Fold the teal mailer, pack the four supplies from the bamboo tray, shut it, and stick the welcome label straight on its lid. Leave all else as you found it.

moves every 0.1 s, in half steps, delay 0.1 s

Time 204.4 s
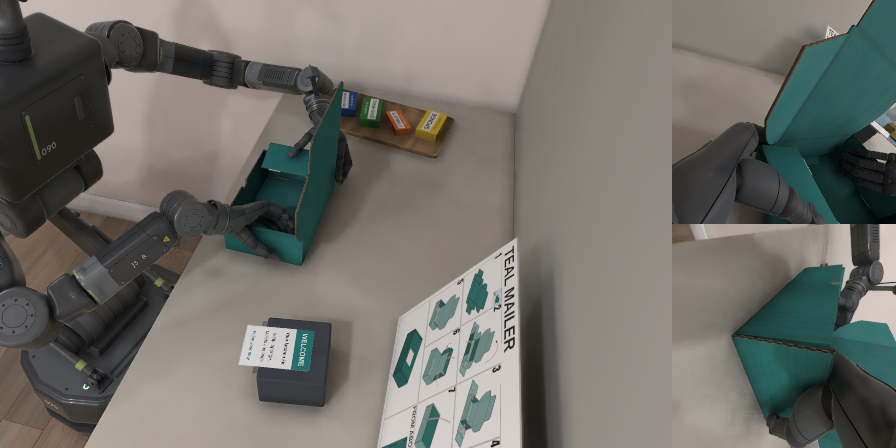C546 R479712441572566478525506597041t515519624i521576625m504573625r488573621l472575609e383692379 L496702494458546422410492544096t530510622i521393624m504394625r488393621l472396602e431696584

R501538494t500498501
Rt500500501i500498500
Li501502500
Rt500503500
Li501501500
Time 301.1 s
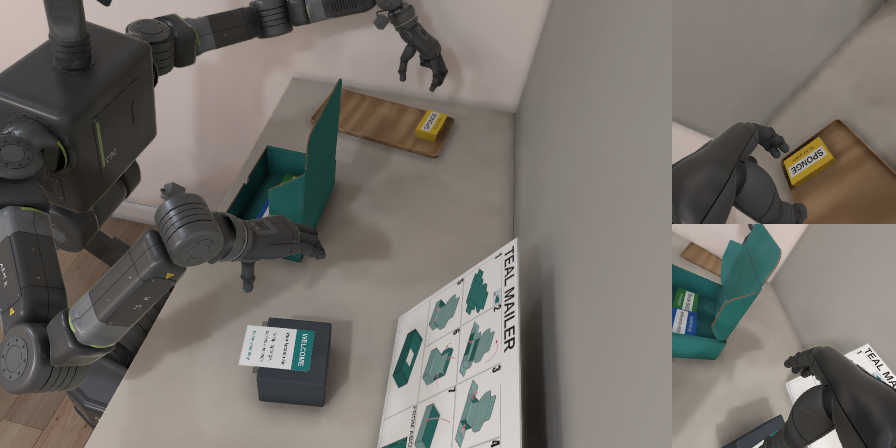C546 R484671394514599510577483561096t515488623i521606624m504606626r487607621l472604602e405677353 L559685561500600500410500543066t515494625i524413626m507412625r490460566l479461559e466658585

hold
hold
hold
hold
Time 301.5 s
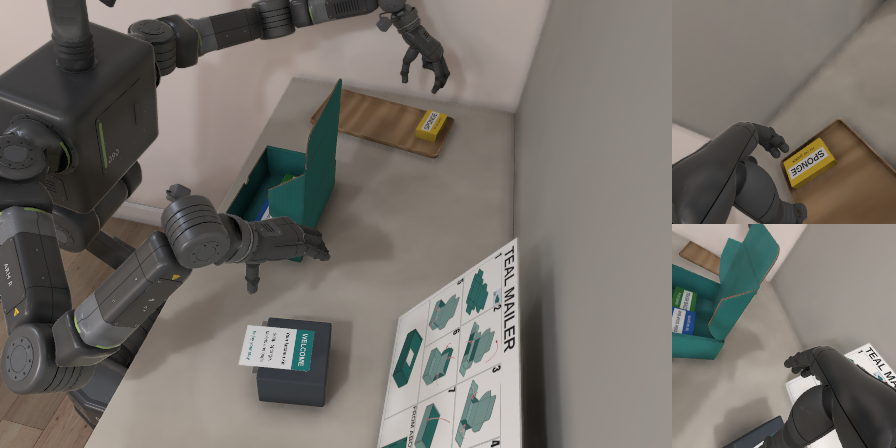C546 R485671394513599510577483561096t515488623i521606624m504606626r487607621l472604602e405677353 L560686561500600500410500543066t515494625i524413626m507412625r490460566l479461559e466658585

hold
hold
hold
L503504495
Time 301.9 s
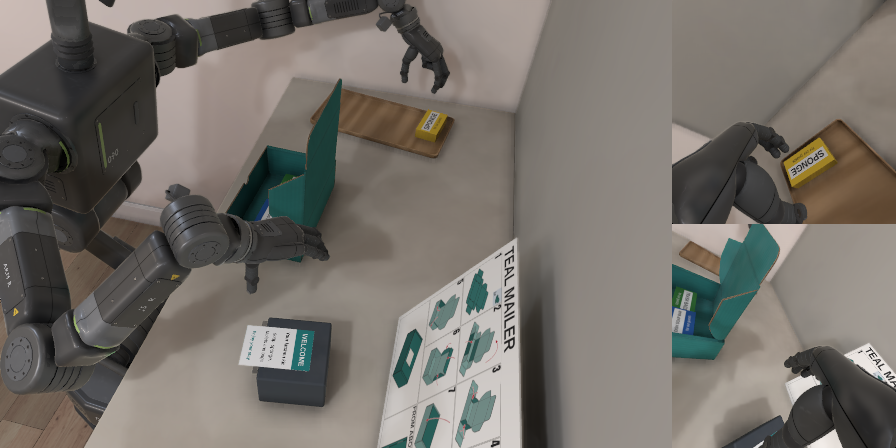C546 R485671393513599510577483561096t515488623i521606624m504606626r487607621l472604602e405677353 L560686561500600500410500543066t515494625i524413626m507412625r490460566l479461559e466658585

L512512491
L524528484
L533538480
L540544475
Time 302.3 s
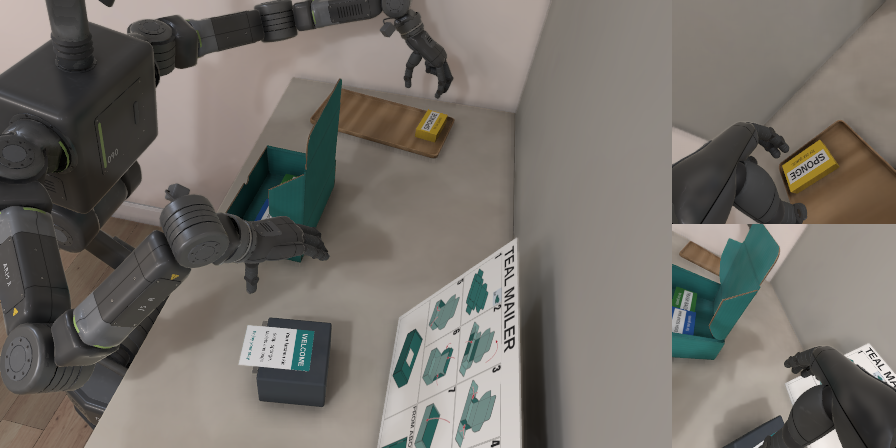C546 R485671394513599510577483561096t515488623i521606624m504606626r487607621l472604602e405677353 L564691558499600500410500543066t515494625i524413626m507412625r490460566l479461559e469660581

L540544475501498498500
L531534479
L519524488
L509510493
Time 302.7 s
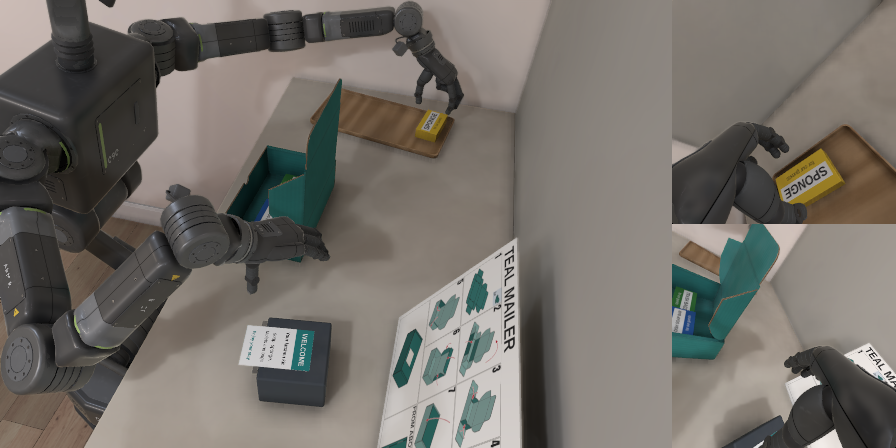C546 R485671393513599510577483561096t515488623i521606624m504606626r487607621l472604602e405677353 L571698554500600500409500542066t515494625i524413626m507412625r490460566l479461559e474662574

hold
hold
hold
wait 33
L497504501i500499500
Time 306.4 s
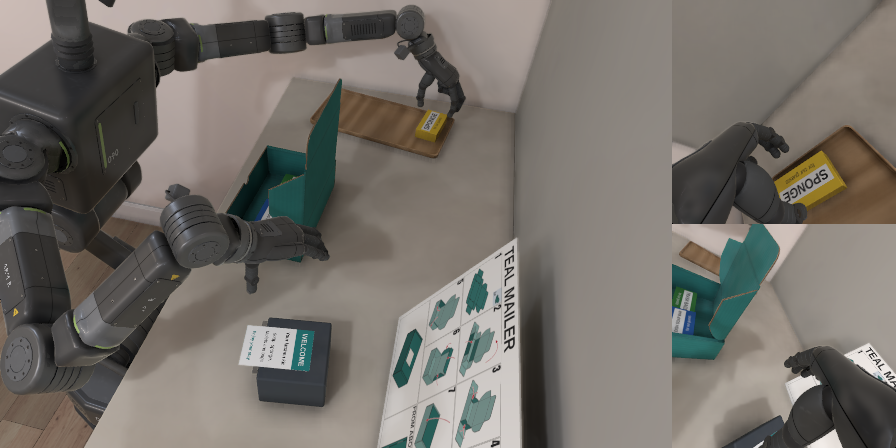C546 R485671393513599510577483561096t515488623i521606624m504606626r487607621l472604602e405677353 L572699554500600500409500542066t515494625i524413626m507412625r490460566l479461559e474662573

L497514501
L498528503
L498534503
L496534502
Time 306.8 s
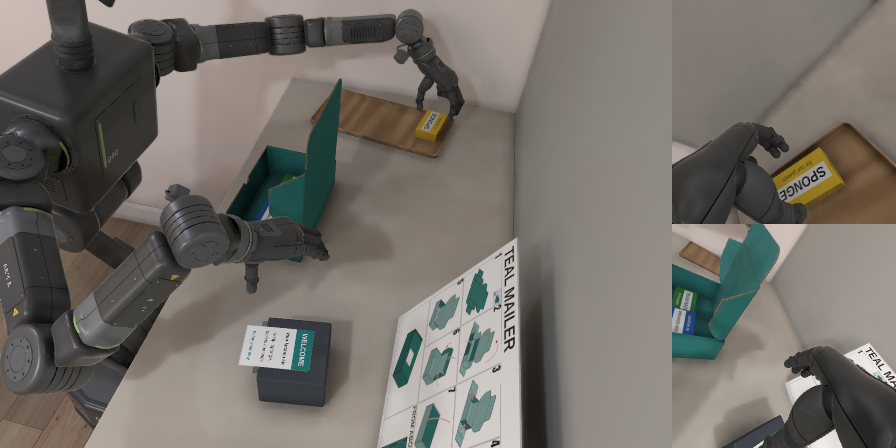C546 R485671393513599510577483561096t515488623i521606624m504606626r487607621l472604602e405677353 L572704555500600500409500542067t515494625i524412626m507412625r490460566l479461559e474664573

L496528500
L497524501
L498522499
L498518499
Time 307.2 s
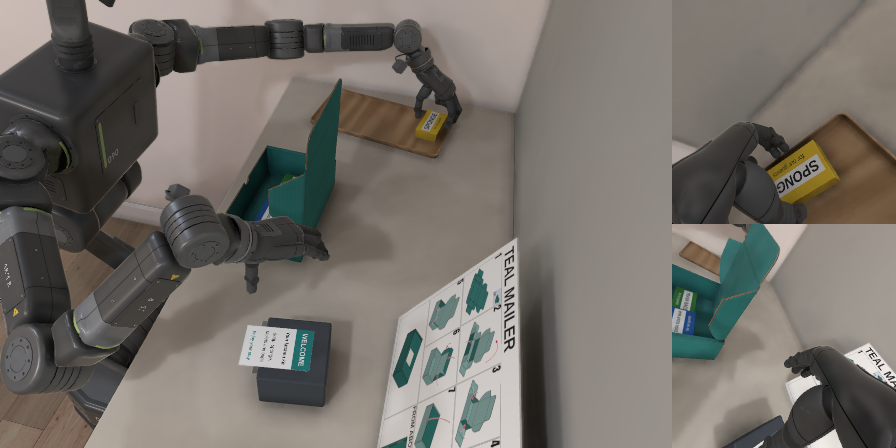C546 R485671394513599510577483561096t515488623i521606624m504606626r487607621l472604602e405677353 L572709555500600500409500542067t515494625i524412626m507412625r490460566l479461559e474667573

L498512499
hold
hold
hold
hold
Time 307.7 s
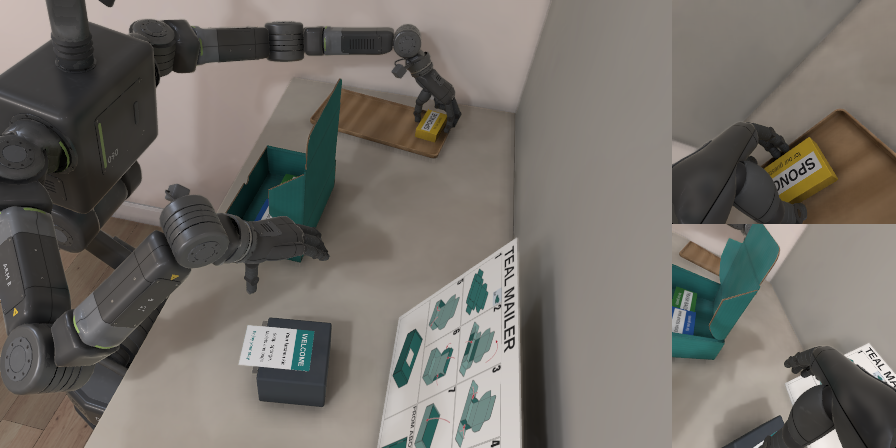C546 R485671393513599510577483561096t515488623i521606624m504606626r487607621l472604602e405677353 L572711555500600500409500542067t515494625i524412626m507413625r490460566l479461559e473668573

hold
Lm500501500
Lt500496500i500504500m500505500
L498496499
L498494499m500505500
L497492498t500496500i500504500m500505500
Lt500496500i500504500m500505500
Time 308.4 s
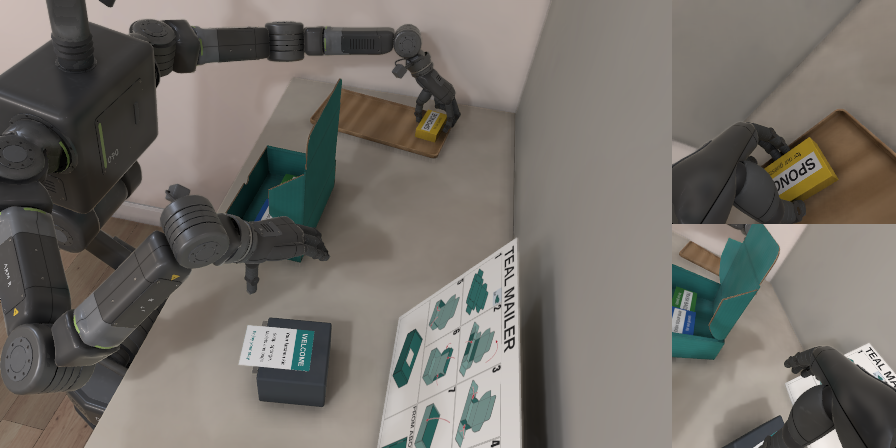C546 R485671393513599510577483561096t515488623i521606624m504606626r487607621l472604602e405677353 L572711555500600500409500542058t515490625i524416626m506419626r490460566l479461559e474667573

Li500505500m500505500
L497496501t500501500i500505500m500501500
L498494499i500505500
L498490499t500498500i500501500m500502500
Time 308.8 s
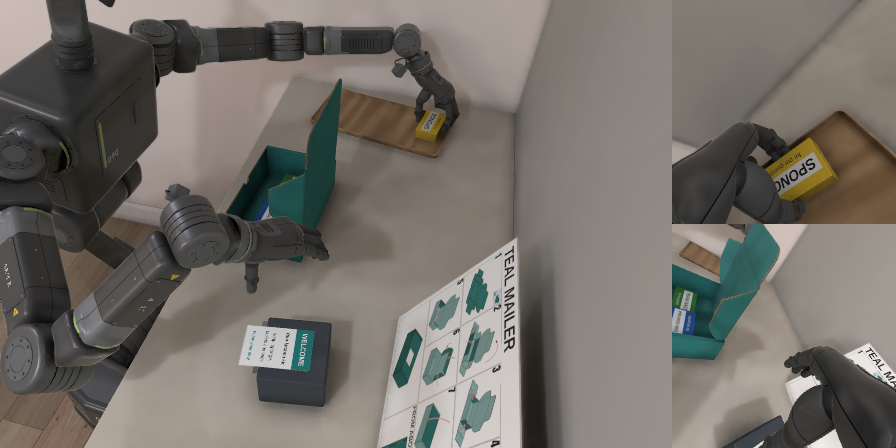C546 R485671394513599510577483561096t515488623i521606624m504606626r487607621l472604602e405677353 L572711555500600500409500542054t515491625i524422626m506421626r490460566l479461559e473667573

L498484499t501492499i500501499m500504499r500500499l500499499
L497474501t501487499i499503499m500506498r500500497l501499498
L497460501t501487499i499505499l501499497
L498450499t500487499i499507500m500507499r500500497
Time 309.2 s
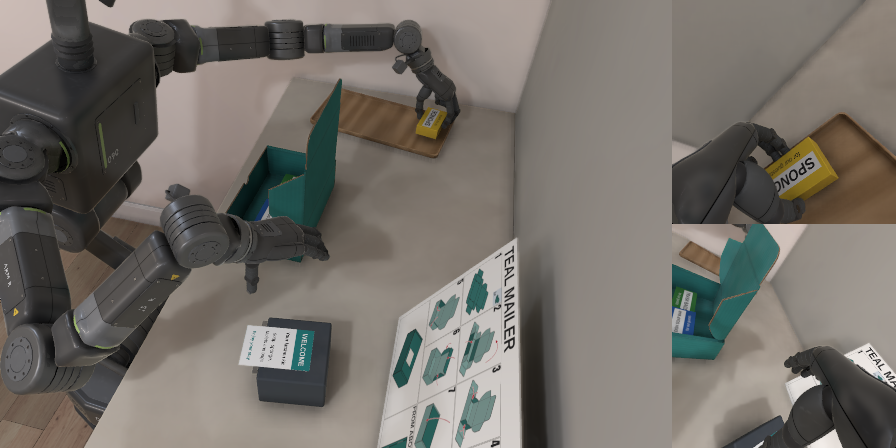C546 R485671394513599510577483561096t515488623i521606624m504606626r487607621l472604602e405677353 L572707555500600500409500542052t515488624i524421625m507422625r490460563l479460557e474666573

L498444499r500500497l500500498
L497448498t500488499l500500498
L497458498i500506499r500500497l500500498
L497472498
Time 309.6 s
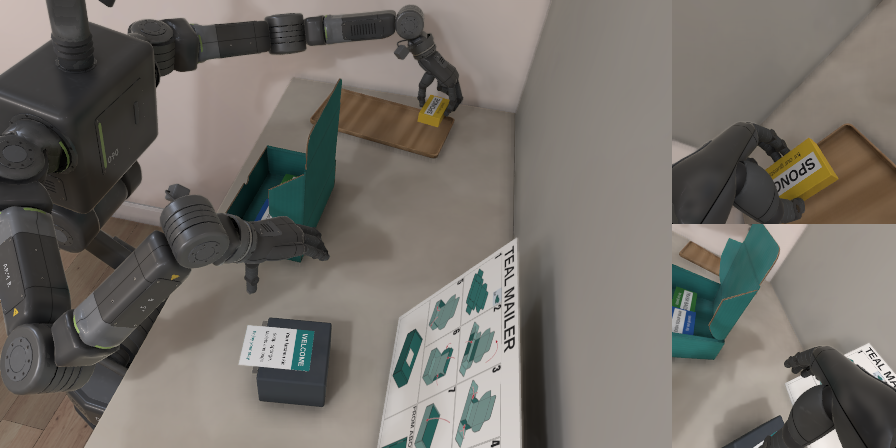C546 R485671393513599510577483561096t515488623i521606624m504606626r487607621l472604602e405677353 L572697555500600500409500542051t515488624i524422626m507422626r491460560l479460555e474662573

L498482499r500500497l500499498
hold
hold
Lr499499499l500499498
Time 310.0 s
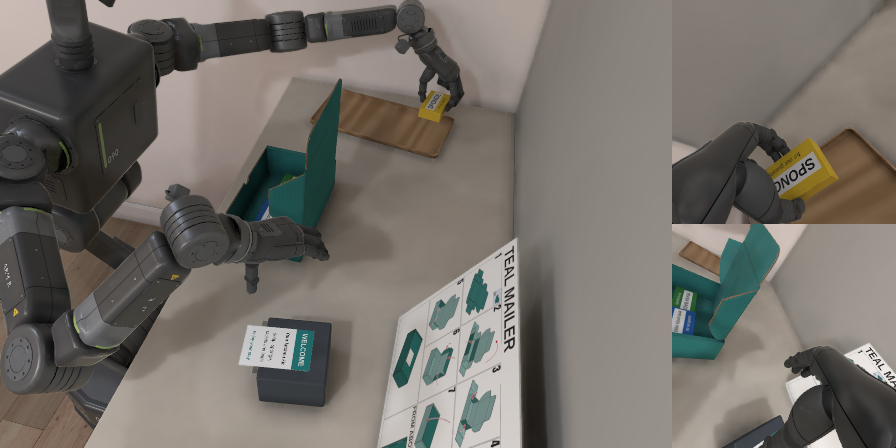C546 R485671393513599510577483561096t515488623i521606624m504606626r487607621l472604602e405677353 L572696555500600500409500542051t515488624i524422625m507422626r490459557l478458551e475661573

hold
hold
Lr500499499
hold
hold
Lr500498499
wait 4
B494500500
B482500500
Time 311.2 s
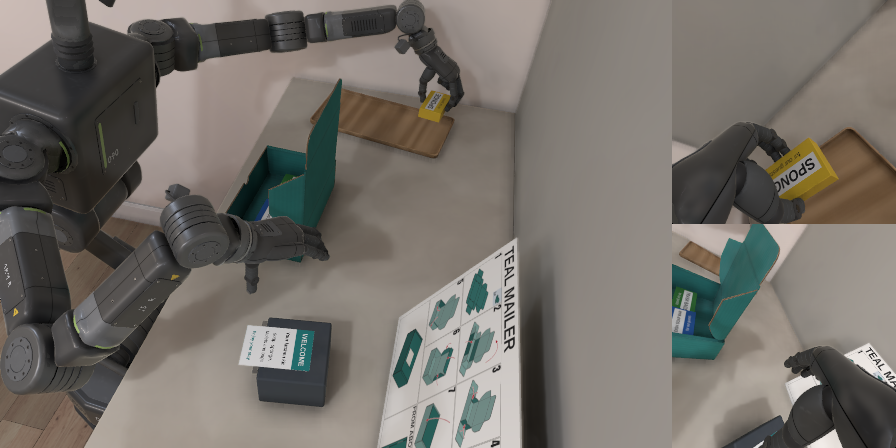C546 R485671394513599510578483561096t515488623i521606624m504606626r487607621l472604602e405677353 L572696555500600500409500542051t515488624i524422625m507422626r490457556l478458551e474661573

B468500501
B455499501
B445499502
B439499502
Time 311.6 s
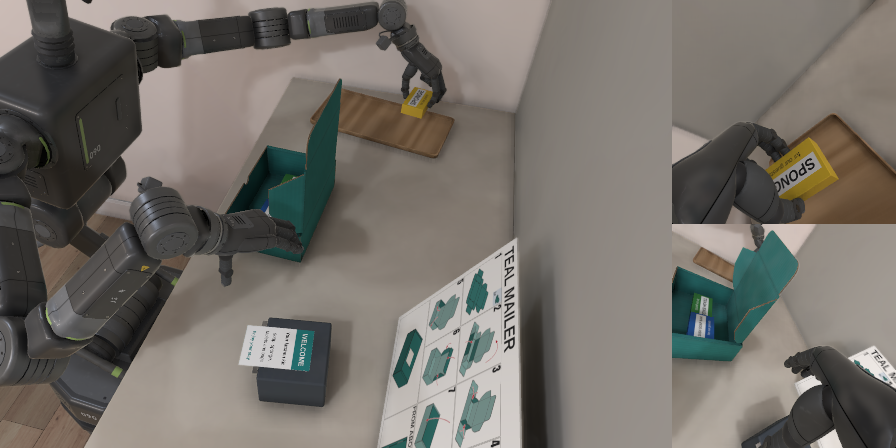C546 R468671399513599510577483561096t515488623i521606624m504606626r487607621l472604602e389677358 L555695561500600500409500542051t515488624i524422625m507422626r490457556l478458551e457661579

B435500502
B435500501
B438500501
B443499501
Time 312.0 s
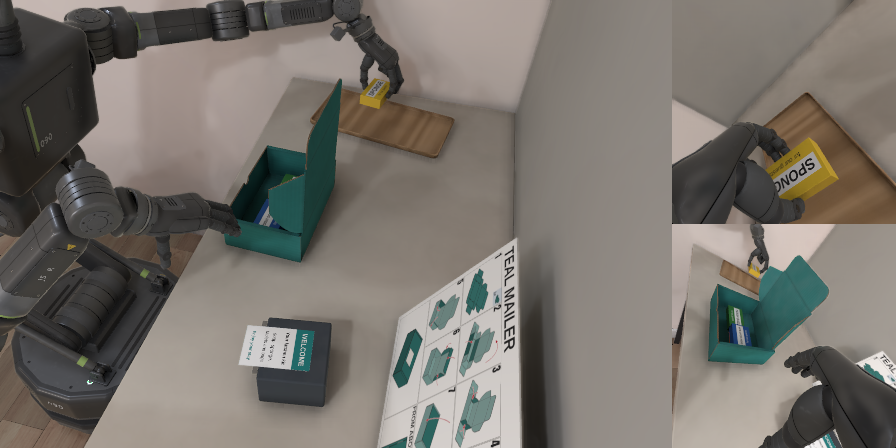C546 R443671407513599510577483561096t515488623i521606624m504606626r487607621l472604602e364677366 L529696569500600500409500541051t515488624i524422625m507422626r490457556l478458551e432661586

B453499501
B466500501
B479500501
hold
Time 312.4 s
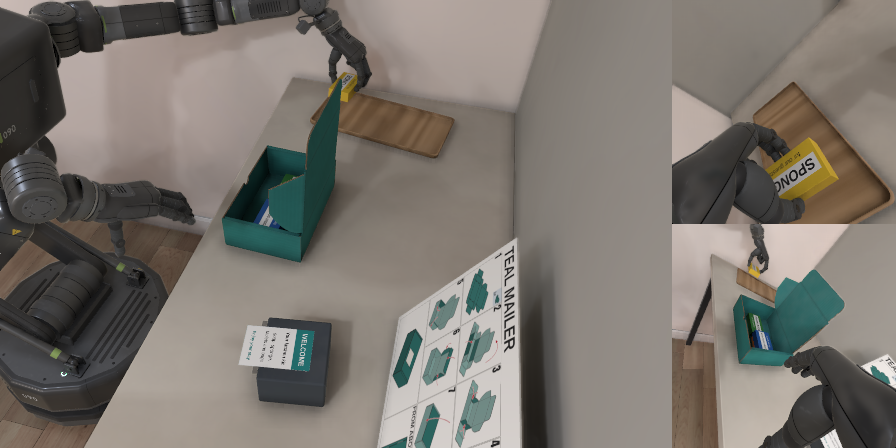C546 R428670411514598510577483562096t515488623i521606624m504606626r487607621l472604602e349677370 L513695574501600500409501541051t515488624i524422625m507422626r490457556l478458551e417661590

hold
hold
R498498499
hold
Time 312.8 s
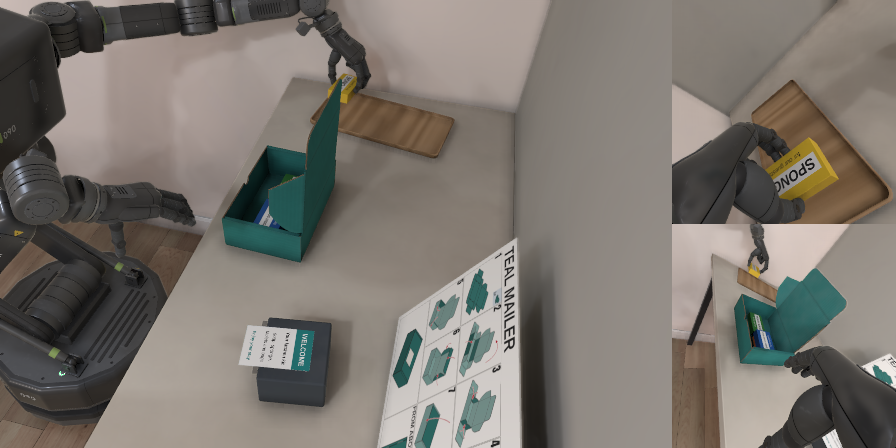C546 R430671411513599511577483562096t515488623i521606624m504606626r487607621l472604602e350677370 L514696573500600500409500541051t515488624i524422625m507422626r490457556l478458551e417661590

hold
hold
Lt502487499m499507498
hold
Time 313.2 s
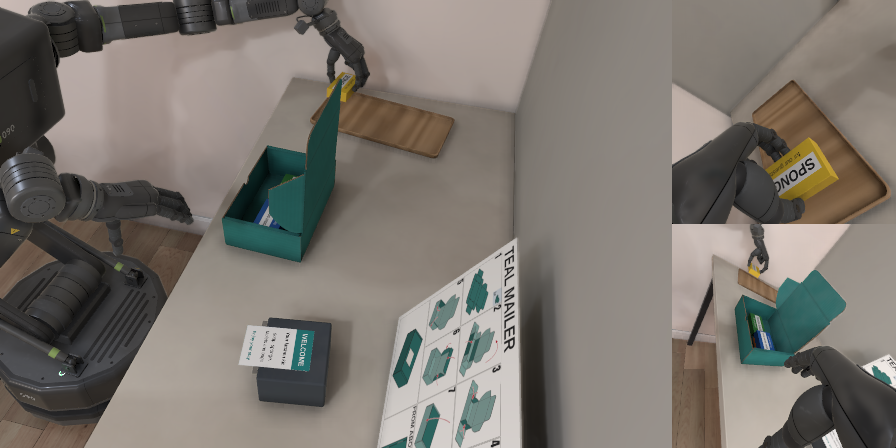C546 R429671411513599511577483562096t515488623i521606624m504606626r487607621l472604602e349677370 L513696574500600500409500541051t515488624i524422625m507422626r490457556l478458551e416661590

hold
hold
hold
L492494490t500487499
L486492477500498500500
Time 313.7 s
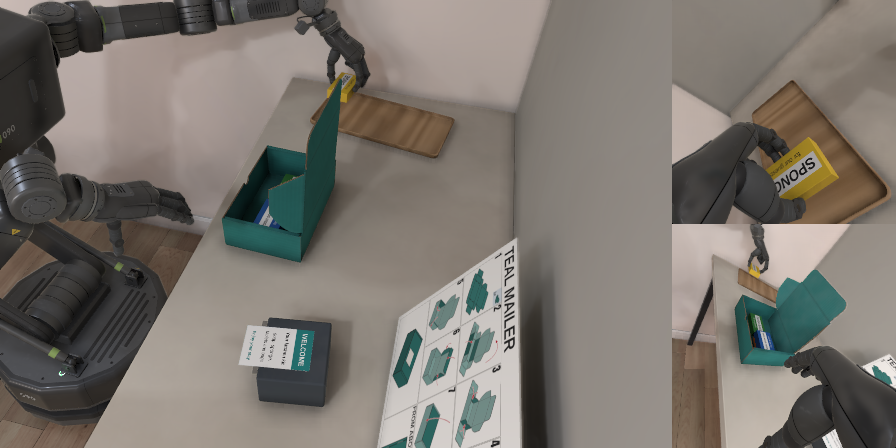C546 R429671411513599511577483562096t515488623i521606624m504606626r487607621l472604602e349677370 L513695573500600500409500541051t516488624i524422625m506423625r490457556l478458551e416661591

L476488458500496500500
L468482441500494500500
L457476423500494500500
L450472409500494500500
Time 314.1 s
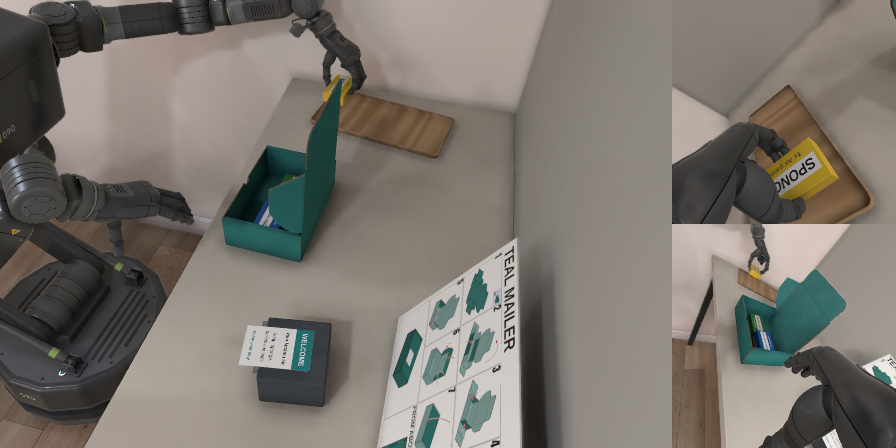C546 R429671411513599511577483562096t515488623i521606624m504606626r487607621l472604602e349677370 L509693565500600500408500538051t516489625i524422625m506423625r490457556l478458551e413663594

L446472403500492500500
L446472400500492500500t499487499i499505500m500506499
L447472401499492502500e509492489
L448472399499492502500
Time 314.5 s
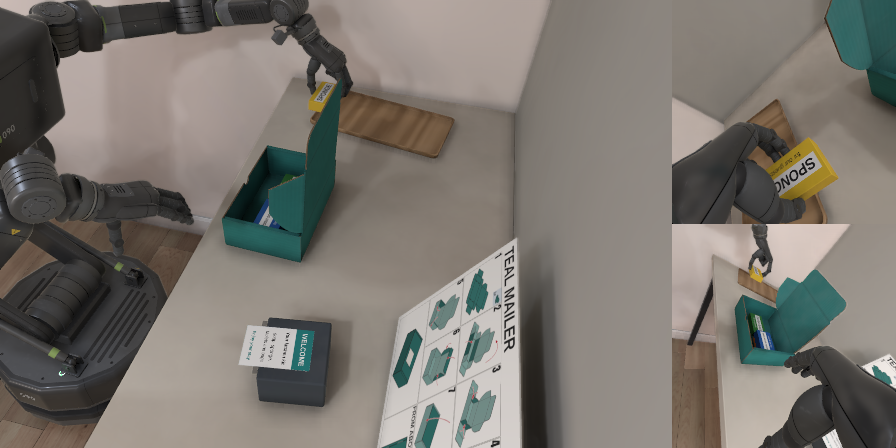C546 R429671411513599511577483562096t515488623i521606624m504606626r487607621l472604602e349677370 L499689546501600501406500534051t515488624i524422625m506423625r490457556l478458551e413663595

L450476397
L453482395500494500500
L458486395
L462490393
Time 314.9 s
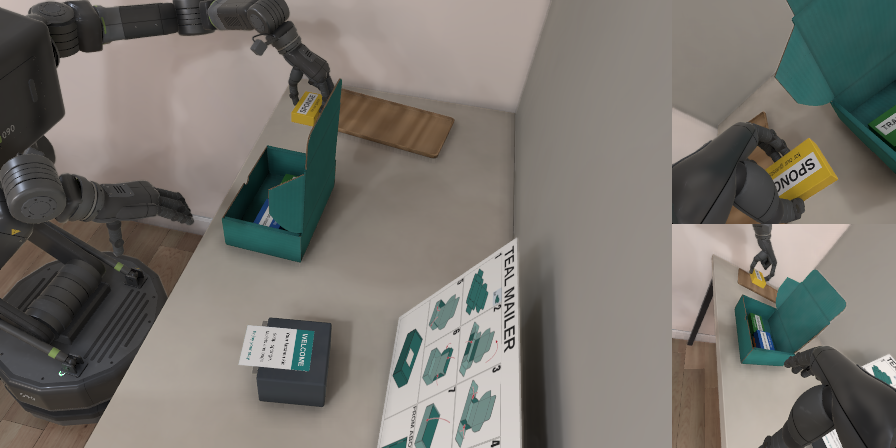C546 R429671411513599511577483562096t515488623i521606624m504606626r487607621l472604602e349677370 L490685527500600500404500529051t515488624i523422626m506422625r490457556l478458551e417662588

L467496392500498500500e533496438
L474498389e533494429
L480500390e532494423
L482502394
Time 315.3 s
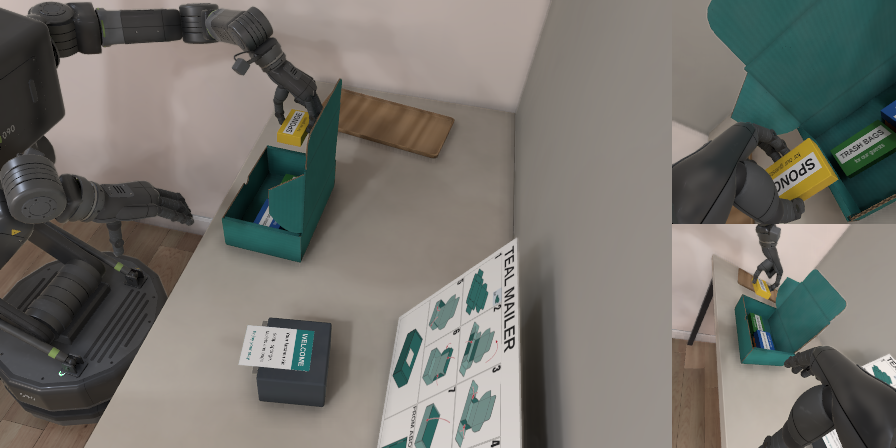C546 R429671411513599511577483562096t515488623i521606624m504606626r487607621l472604602e349677370 L484684505500600500404500528051t515488624i523422626m506422625r490457556l478458551e423661575

L488502404
L491500418
L496502441
L496502460
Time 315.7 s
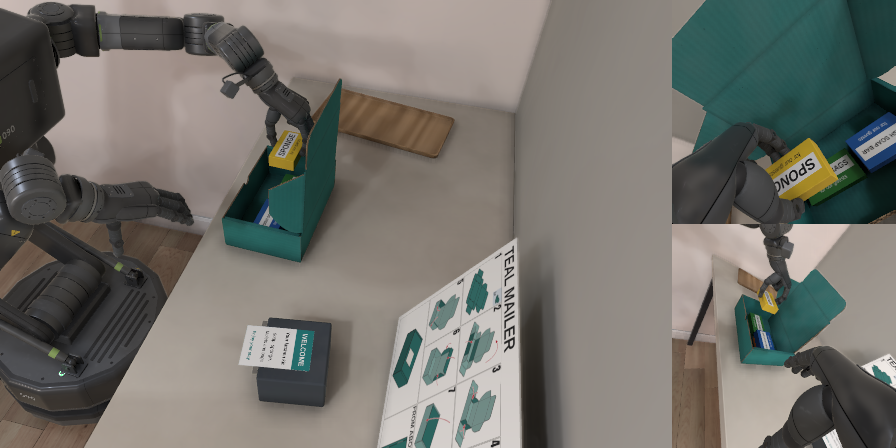C546 R429671411513599511577483562096t515488623i521606624m504606626r487607621l472604602e349677370 L482685487500600500404500528051t515488624i523422626m506422625r490457556l478458551e427661562

L499498483
L498496496
hold
hold
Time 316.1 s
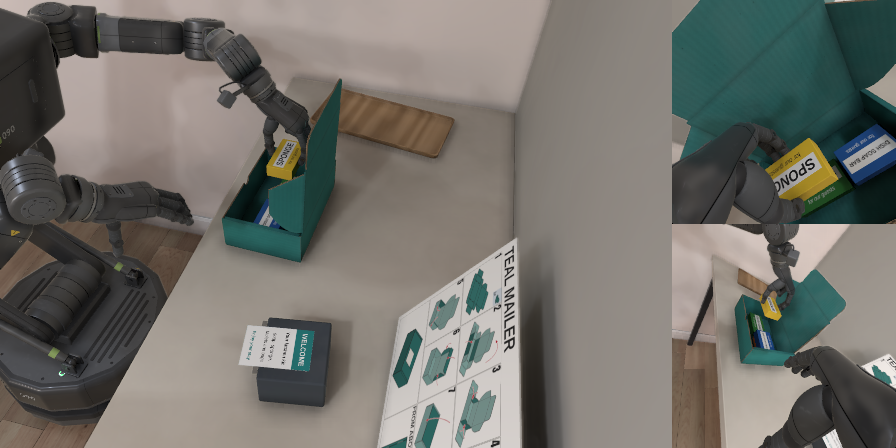C546 R429671411513599511577483562096t515488623i521606624m504606626r487607621l472604602e349677370 L482685483500600500404500528051t515488624i523422626m506422625r490457556l478458551e427661560

hold
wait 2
L500500504
hold
hold
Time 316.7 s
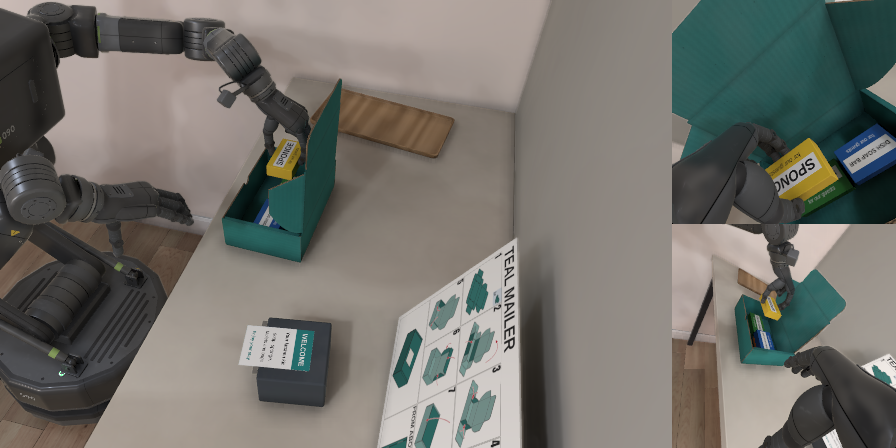C546 R429671411513599511577483562096t515488623i521606624m504606626r487607621l472604602e349677370 L482686484500600500404500528051t515488624i523422626m506422625r490457556l478458551e427661560

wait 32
L498508503
L499524502
L499546502
L499562502499500502500
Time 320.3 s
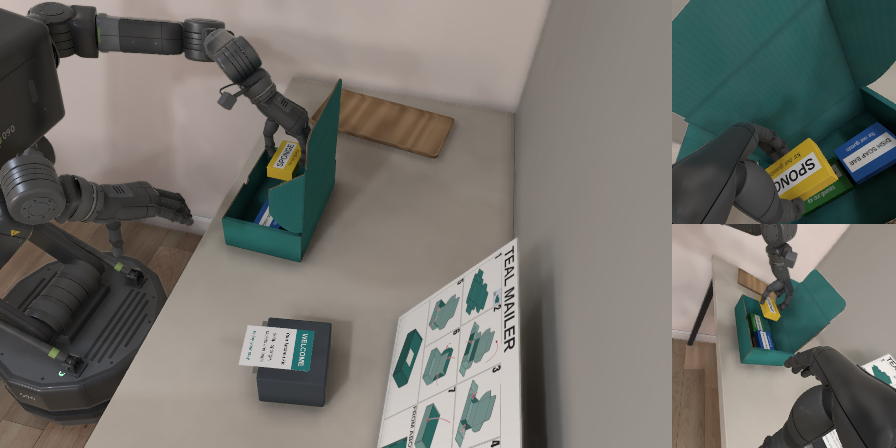C546 R429671411513599511577483562096t515488623i521606624m504606626r487607621l472604602e349677370 L482689484500600500404500528051t515488624i523422626m506422625r490457556l478458551e427664561

L499564502
L499556502e494524506
L497544501
L499532502
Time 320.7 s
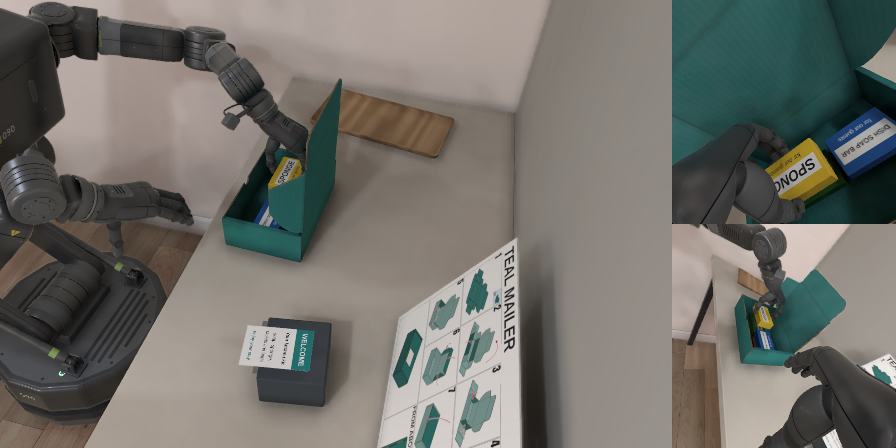C546 R429671411513599511577483562096t515488623i521606624m504606626r487607621l472604602e349677370 L482701484499600500404499528051t515488624i523422626m506422625r490457556l478458551e426669562

L499522502
L499512502
hold
hold
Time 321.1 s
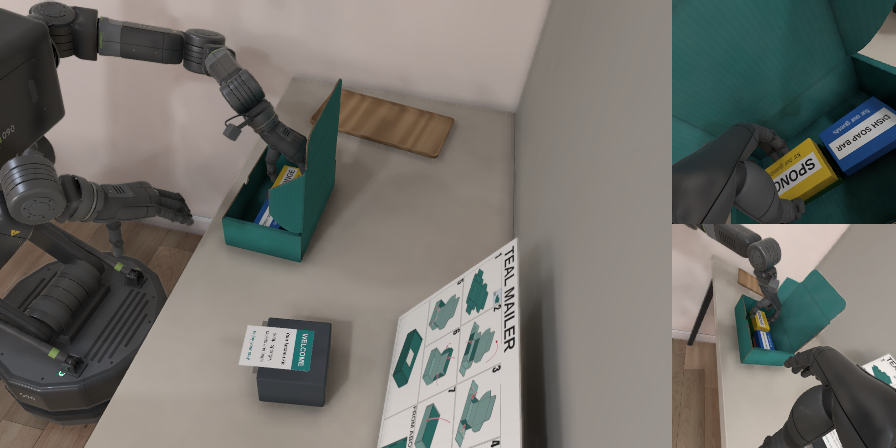C546 R429671411513599511577483562096t515488623i521606624m504606626r487607621l472604602e349677370 L482705484500600500404500528051t515488624i523422626m506422625r490457556l478458551e425671562

hold
L499500502
Lt500493499i500503499m500504499
Lt500499500i500501500m500501500
Lt500501500i500499500m500499500
Lt500501500i500498500m500498500
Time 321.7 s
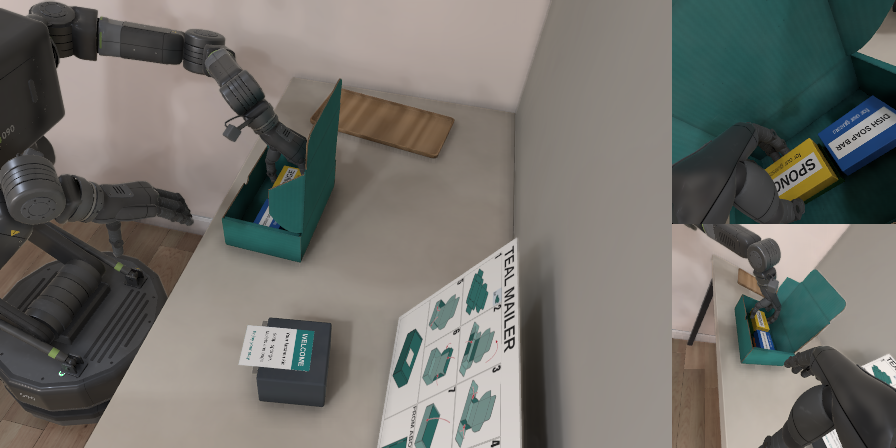C546 R429671411513599511577483562096t515488623i521606624m504606626r487607621l472604602e349677370 L482705484500600500404500528053t515490624i524421626m506422625r490457556l478458551e425671562

Lt500501500i500497500m500498500
Lt500502500i500497500m500497500
Lt500507500i500492500m500492500r500502502l500501502
Li500492500m500491500r500501504l500501503
Lt500504500r500502507l501503504
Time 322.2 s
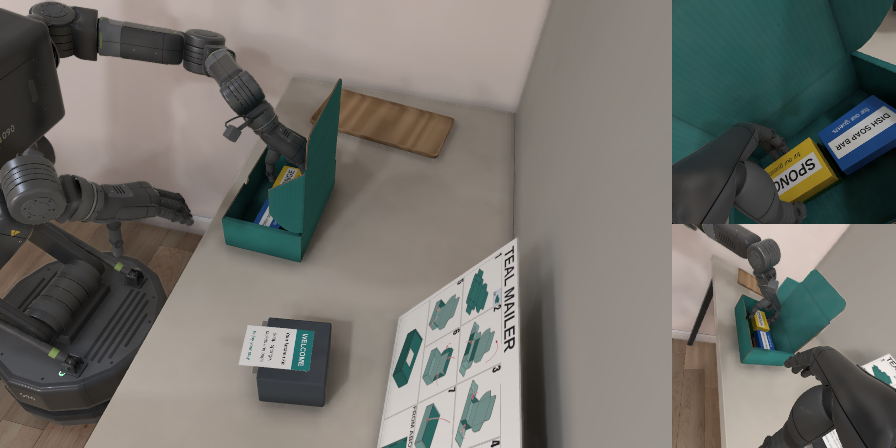C546 R429671411513599511577483562096t515488623i521606624m504606626r487607621l472604602e349677370 L482705484499600500404499528067t514496624i524413626m506414626r490458558l478459553e425671562

Ll501501505
Lt501499500r500500504
Lr500500502l500500503
L497496501r500500502
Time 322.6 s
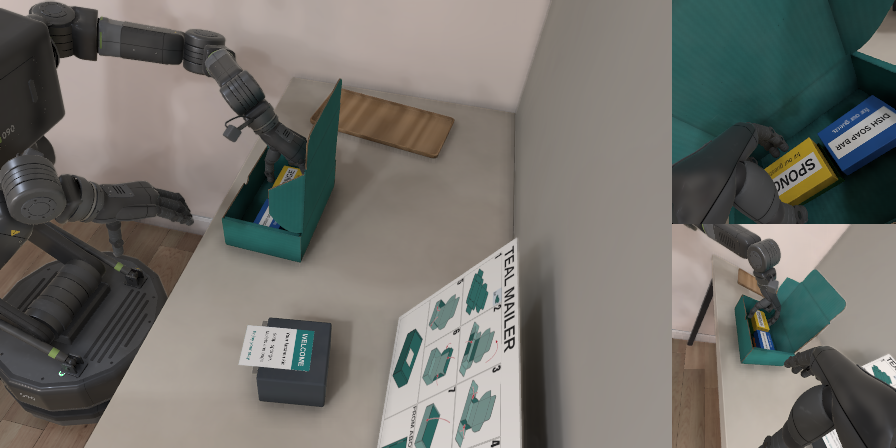C546 R429671411513599511577483562096t515488623i521606624m504606626r487607621l472604602e349677370 L482705484499600500404500528070t515496624i524411626m506411625r490459564l479461558e425671562

L497492501l500500502
L497484501r500500502
L499470502r500501501
L499450502
L499430502
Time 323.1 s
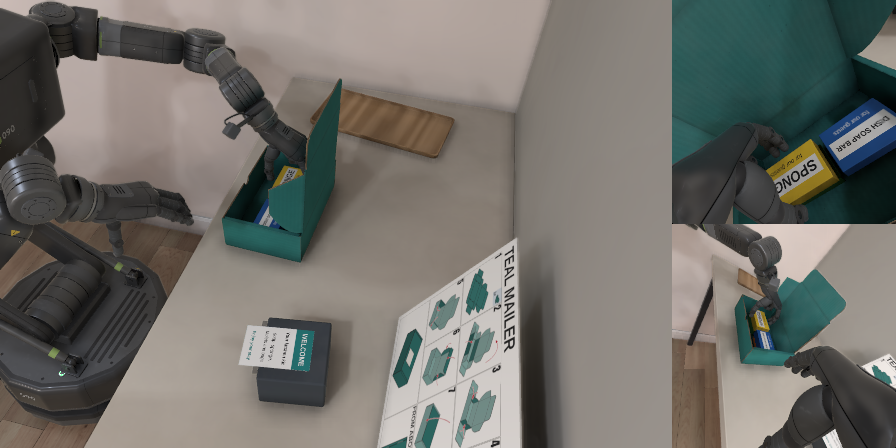C546 R429671411513599511577483562096t515488623i521606624m504606626r487607621l472604602e349677370 L482702484499600500404500528070t515496624i524411626m506411625r490460566l478461559e426669562

L499422502
L499432502
L499450502
L499474502
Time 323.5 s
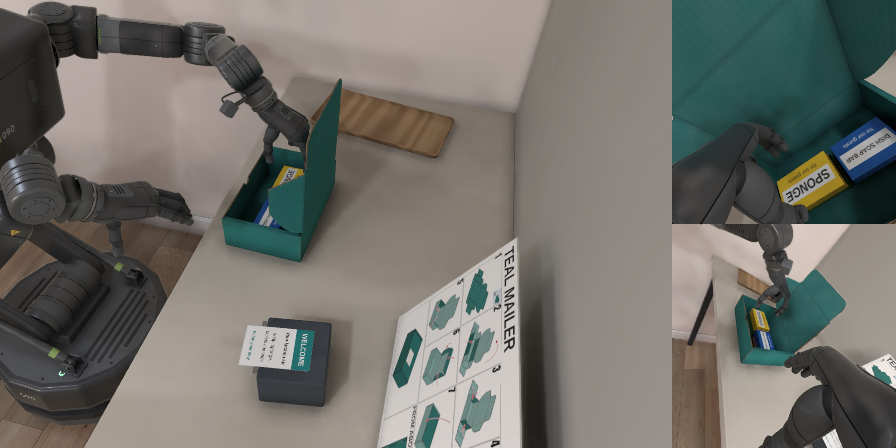C546 R429671411513599511577483562096t515488623i521606624m504606626r487607621l472604602e349677370 L482689484500600500404500528070t515496624i524411626m506411625r490460566l479461559e427663560

hold
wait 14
L498496503
R499496502
Re507506500 L498494503e504498500
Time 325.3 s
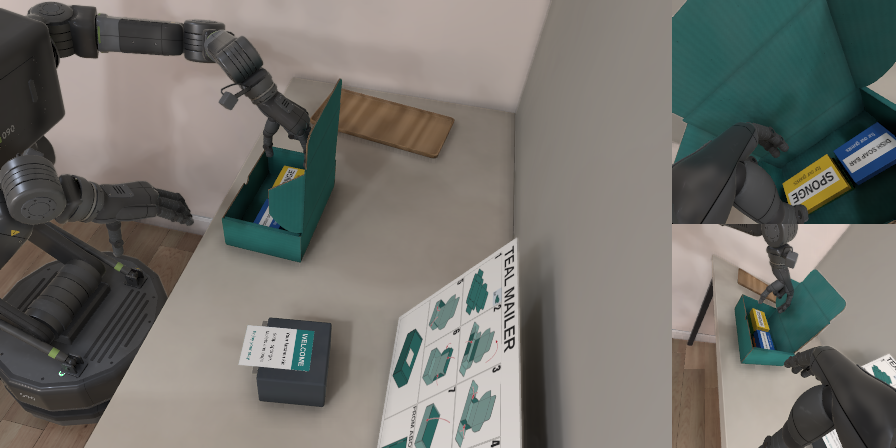C546 R429671411513599511577483562096t515488623i521606624m504606626r487607621l472604602e349677370 L482687484499600500404500528070t515496624i524411626m506411625r490460566l479461559e427662560

R498494503e514510497 Le509504501
Re519516495 L499496502e513514498
Re524518496 Le515520495
R497494501e528522496 Le517524494
